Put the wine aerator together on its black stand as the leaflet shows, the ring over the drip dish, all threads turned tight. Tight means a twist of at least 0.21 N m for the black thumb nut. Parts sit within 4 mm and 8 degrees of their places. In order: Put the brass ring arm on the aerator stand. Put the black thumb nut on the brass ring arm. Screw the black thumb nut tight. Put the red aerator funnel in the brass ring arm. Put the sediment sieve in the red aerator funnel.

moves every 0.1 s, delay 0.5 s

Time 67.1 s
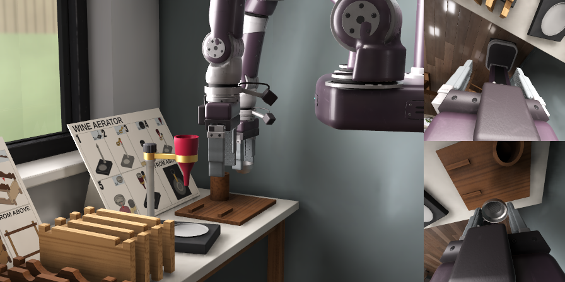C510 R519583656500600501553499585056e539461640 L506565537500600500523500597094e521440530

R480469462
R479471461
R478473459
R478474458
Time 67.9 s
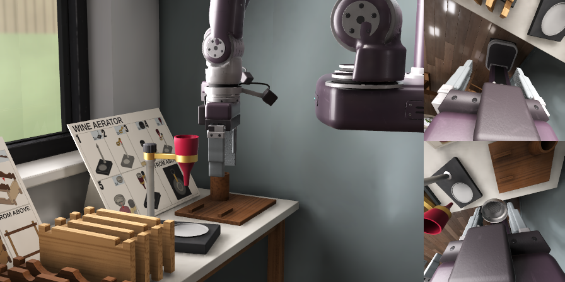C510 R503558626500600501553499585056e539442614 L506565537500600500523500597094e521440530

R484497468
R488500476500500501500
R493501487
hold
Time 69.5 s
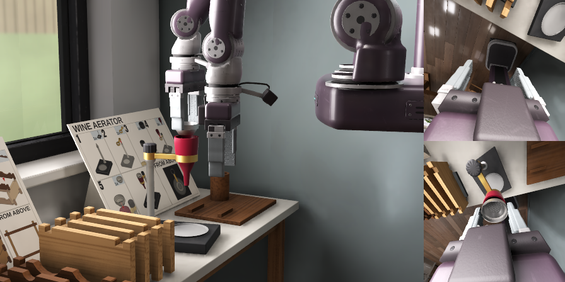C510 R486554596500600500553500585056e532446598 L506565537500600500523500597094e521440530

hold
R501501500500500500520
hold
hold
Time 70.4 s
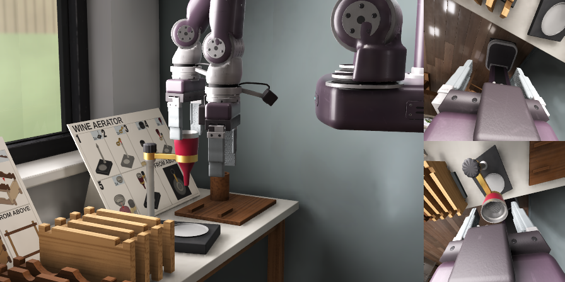C510 R486558596500600500552500585076e531448598 L506565537500600500523500597094e521440530

R526480502
R537484502
R541489502
R538493502
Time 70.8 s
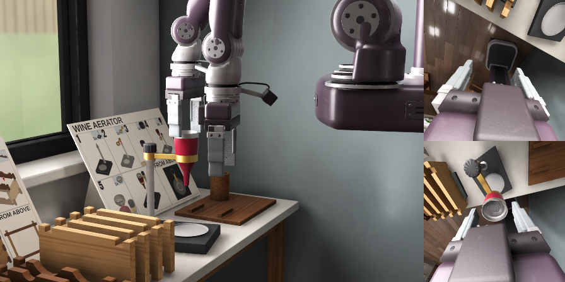C510 R487552596499600500552500585076e534444598 L506565537500600500523500597094e521440530

R531496502
R523498502
R515499501
hold
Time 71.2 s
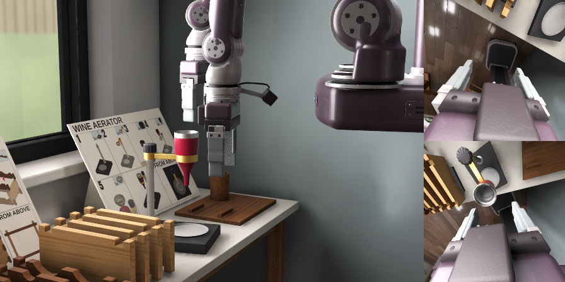C510 R500546596499600500552501585076e545435599 L506565537500600500523500597094e521440530

hold
hold
hold
hold
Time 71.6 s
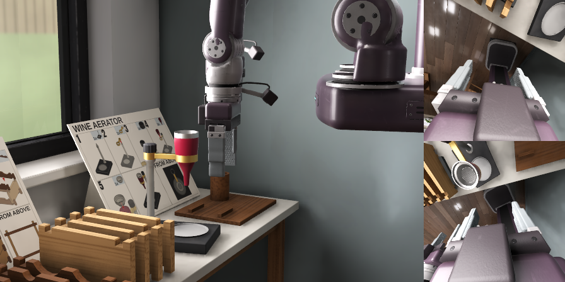C510 R510545597499600500552501585076e552432599 L506565537500600500523500597094e521440530

hold
hold
hold
hold
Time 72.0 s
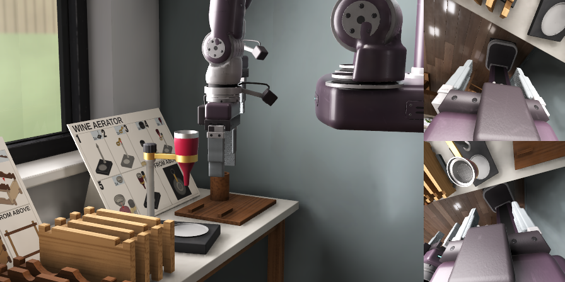C510 R511545597500600500552500585076e551432599 L506565537500600500523500597094e521440530

hold
hold
hold
hold
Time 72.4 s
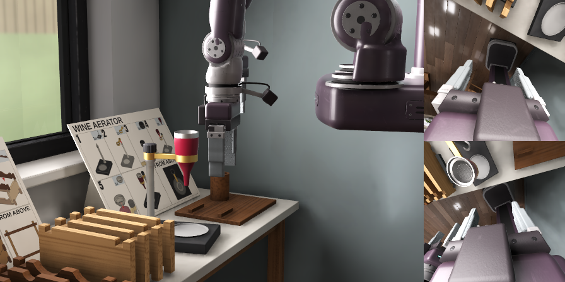C510 R511545597500600500552500585076e551432599 L506565537500600500523500597094e521440530

hold
hold
hold
hold
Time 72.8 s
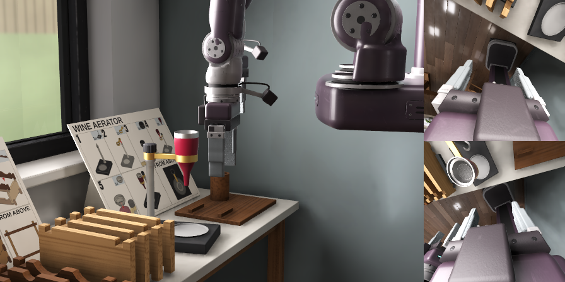C510 R511545597500600500552500585076e551432599 L506565537500600500523500597094e521440530

done
